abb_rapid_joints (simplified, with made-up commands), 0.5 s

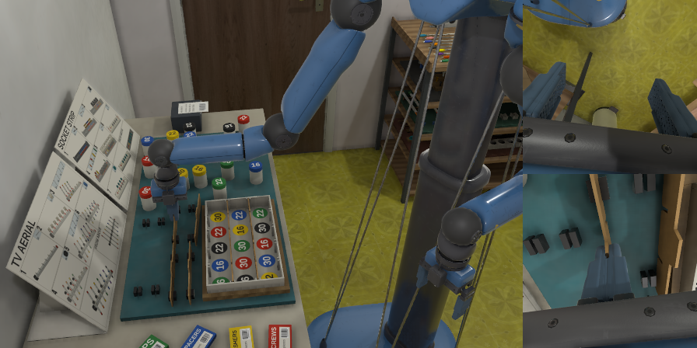R joints 30 22 68 0 -90 -90, 501 -461 61, 0 0 -100, -87 50 0, 2. L joints -3 -45 138 0 -93 0, 170 211 117, 0 0 -100, 5 100 0, 94. Torso joints 831. Base. Camera 885 564 1042, -44 -65 -62, -81 58 -3
T_ROB_R: MoveAbsJ [30.4,22.1,67.8,0.2,-90.0,-90.4], v10, fine, tool0;
T_ROB_R: g_MoveTo 2.2;
T_ROB_L: MoveAbsJ [-3.0,-44.7,137.6,0.1,-93.2,-0.1], v10, fine, tool0;
T_ROB_L: g_MoveTo 94.0;
Set_torso [830.7];
Set_base [0.0,0.0,0.0];

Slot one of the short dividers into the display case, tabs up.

T_ROB_R: MoveAbsJ [30.3,21.6,80.1,0.2,-101.7,-89.8], v150, fine, tool0;
T_ROB_R: g_MoveTo 0.2;
Set_base [-0.2,0.0,0.0];
